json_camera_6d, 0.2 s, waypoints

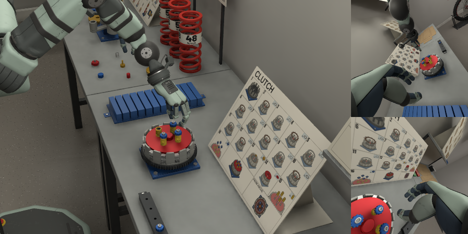R 5 4 1521, 3 84 54, 71 36 -61, 30, tips 13 18 104, 20 61 105, 5 61 105, -8 34 55. L -146 -214 1719, 5 94 34, -76 -19 63, 29, tips 13 -18 105, 20 -60 105, 5 -60 106, -8 -34 55. Base. Camera 1054, -1 -82 -57
{"right": {"position": [0.005, 0.004, 1.521], "rotation": [0.706, -0.399, 0.585, 0.707, 0.361, -0.608], "gripper": 0.030, "thumb": [0.013, 0.018, 0.104], "index": [0.020, 0.061, 0.105], "middle": [0.005, 0.061, 0.105], "ring": [-0.008, 0.034, 0.055]}, "left": {"position": [-0.146, -0.214, 1.719], "rotation": [-0.654, 0.283, -0.702, -0.755, -0.186, 0.628], "gripper": 0.029, "thumb": [0.013, -0.018, 0.105], "index": [0.020, -0.060, 0.105], "middle": [0.005, -0.060, 0.106], "ring": [-0.008, -0.034, 0.055]}, "base": [0.000, 0.000, 0.000]}

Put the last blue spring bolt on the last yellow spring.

{"right": {"position": [-0.003, 0.002, 1.470], "rotation": [0.440, -0.503, 0.743, 0.897, 0.218, -0.384], "gripper": 0.030, "thumb": [0.013, 0.019, 0.104], "index": [0.020, 0.060, 0.105], "middle": [0.005, 0.061, 0.105], "ring": [-0.008, 0.034, 0.056]}, "left": {"position": [-0.146, -0.214, 1.719], "rotation": [-0.653, 0.285, -0.702, -0.756, -0.188, 0.627], "gripper": 0.029, "thumb": [0.013, -0.018, 0.105], "index": [0.020, -0.060, 0.105], "middle": [0.005, -0.060, 0.106], "ring": [-0.008, -0.034, 0.055]}, "base": [0.000, 0.000, 0.000]}
